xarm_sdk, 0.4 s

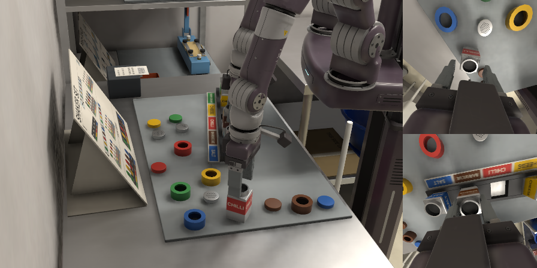R 355 92 100, 14 1 -99, 7 -100 0, 47. L 330 441 107, 0 0 -100, -37 -93 0, 66. Base. Camera 377 1403 796, 4 -86 -51, -100 -6 2
right.set_servo_cartesian([355.0, 91.6, 100.3, 179.9, -7.9, 3.8])
right.set_gripper_position(425)
left.set_servo_cartesian([329.8, 441.2, 107.1, 179.9, -0.1, -21.5])
left.set_gripper_position(597)
base.move(0.0, 0.0, 0.0)

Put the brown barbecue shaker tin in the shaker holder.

right.set_servo_cartesian([354.8, 92.1, 91.6, 179.9, -8.0, 3.8])
right.set_gripper_position(339)
left.set_servo_cartesian([329.9, 441.6, 96.3, 180.1, 0.0, -21.3])
base.move(0.0, -0.1, 0.0)
